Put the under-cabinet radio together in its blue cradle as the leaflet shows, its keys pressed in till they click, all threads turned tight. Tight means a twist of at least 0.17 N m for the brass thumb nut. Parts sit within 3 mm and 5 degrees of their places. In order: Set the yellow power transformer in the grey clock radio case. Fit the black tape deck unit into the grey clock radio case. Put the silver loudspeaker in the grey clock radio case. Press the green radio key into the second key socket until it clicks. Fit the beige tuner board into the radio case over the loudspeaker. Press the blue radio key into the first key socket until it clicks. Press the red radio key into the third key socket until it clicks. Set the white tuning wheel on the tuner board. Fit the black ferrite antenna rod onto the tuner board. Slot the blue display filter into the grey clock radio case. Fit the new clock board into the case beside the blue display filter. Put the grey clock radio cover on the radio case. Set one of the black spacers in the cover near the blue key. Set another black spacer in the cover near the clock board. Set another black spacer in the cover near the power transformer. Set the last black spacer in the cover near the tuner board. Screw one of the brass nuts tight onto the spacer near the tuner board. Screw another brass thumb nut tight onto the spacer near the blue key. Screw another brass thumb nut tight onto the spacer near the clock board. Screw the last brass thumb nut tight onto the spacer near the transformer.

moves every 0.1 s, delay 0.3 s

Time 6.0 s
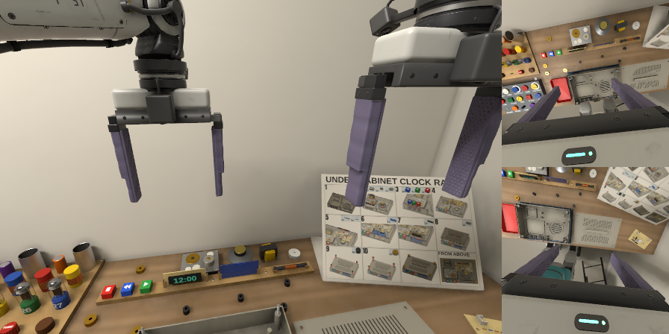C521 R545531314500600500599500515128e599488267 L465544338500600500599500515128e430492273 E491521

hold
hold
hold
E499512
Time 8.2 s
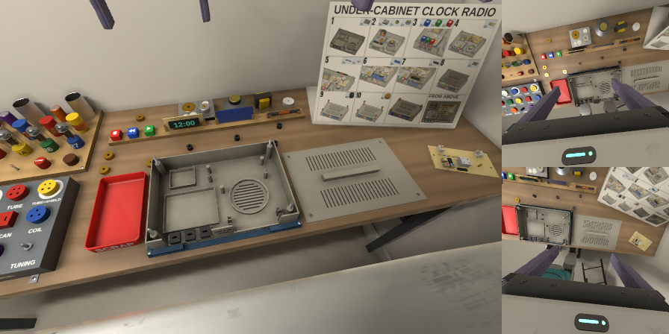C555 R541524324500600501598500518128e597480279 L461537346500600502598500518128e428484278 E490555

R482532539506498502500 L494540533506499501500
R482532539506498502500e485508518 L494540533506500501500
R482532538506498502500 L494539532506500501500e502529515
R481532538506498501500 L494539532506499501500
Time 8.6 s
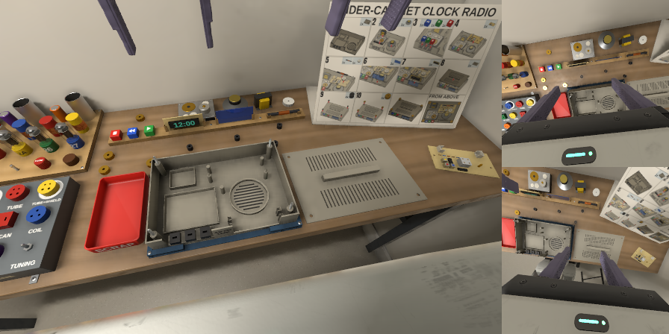C555 R532539342497600508598501522075e591485291 L459556360498600509598500520128e428495287 E490555

R481532539505498501500 L495541530506499501500
R482532539505498502500 L495543527505500501500
R482531539506498502500 L496543522504500501500
R481531539506498501500 L497543517503499501500
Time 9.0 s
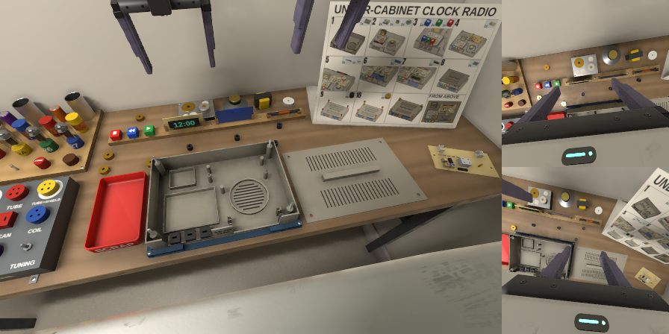C555 R524554359495599516597501525075e582490300 L456574374496598517598500520128e431509294 E490555

R481531539506498501500e476518517 L498539511503499500500
R481532538506498502500e476519516 L499533507502500500500
R482533537506498502500 L499524503
R484535536506498501500 L500518501
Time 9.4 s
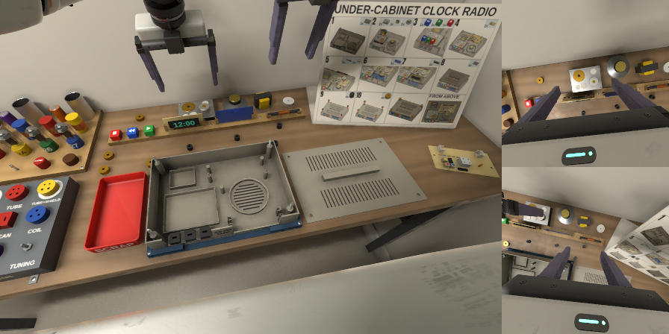C555 R515568376493597522596501528075e572499309 L454593383495597522598500521128e434522297 E490555

R486538531505498501500 L500511501
R489540524504499501500 L500505500
R493539516
R496534510502500500500
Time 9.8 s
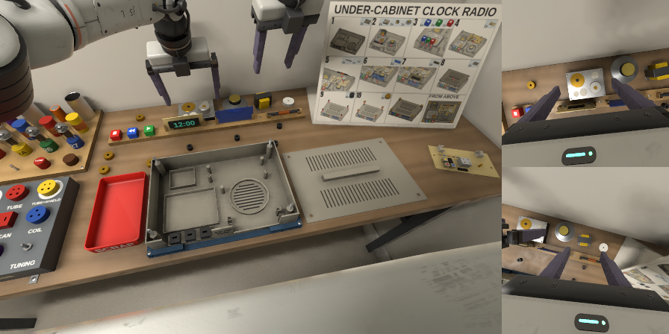C555 R508584391490595529595500531075e562511316 L454604384495597523598500521128e435527298 E490555

R498527505e498520504
R499520502e501515502
R500511501501500501500e502506501
R500504500
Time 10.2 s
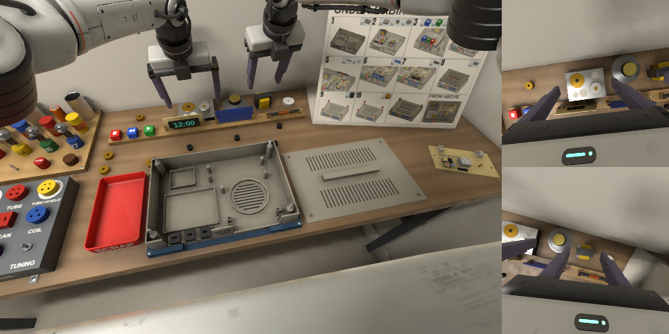C555 R505600398490594532595500532075e557522318 L454604384495597523598500521128e435527298 E490555

hold
R500500500
hold
hold
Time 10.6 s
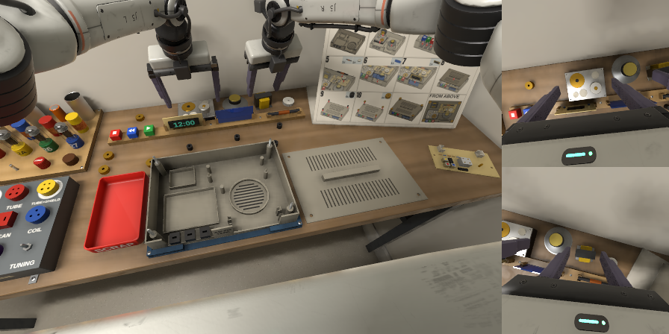C555 R505604398489594532595500532075e558523319 L454604384495597523598500521128e435527298 E490555

R500508500 L500506501
R501516500 L500513501
R501519500500501499500 L500516501500501500500
R500516500500501499460 L500516501
R499509500500500500460 L500515500
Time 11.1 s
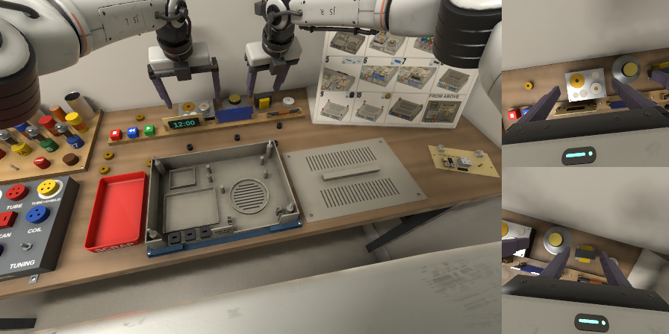C555 R505608398489594532595500532075e558525319 L454607385495597523598500521128e435529298 E490555

R500503501500500501460 L500513500
L500507500
R500500499500500500460
R500500499500500500490
